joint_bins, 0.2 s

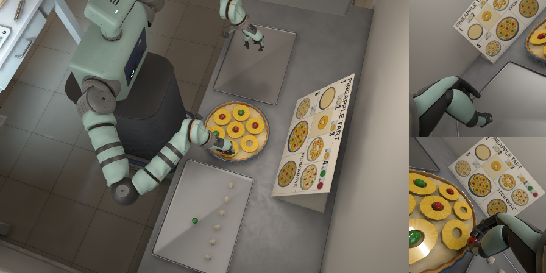R joints 59 66 -50 124 71 -89 89, 511 -190 78, -1 0 -100, 99 13 -1, 14, tips 13 26 105, 21 52 106, 6 53 106. L joints 95 85 -86 128 78 -72 96, 504 242 135, -1 0 -100, -100 0 1, 24, tips 13 -14 105, 13 -65 106, 5 -37 62. Torso joints 179. Base. Camera 694 -605 1293, -20 34 -92, 94 32 -9

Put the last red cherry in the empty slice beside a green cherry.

134 112 122 120 122 122 130 2 128 128 128 128 128 128 128 128 128 128 128 128 128 128 128 128 75 128 128 128 128 128 128 128 128 128 128 128 128 128
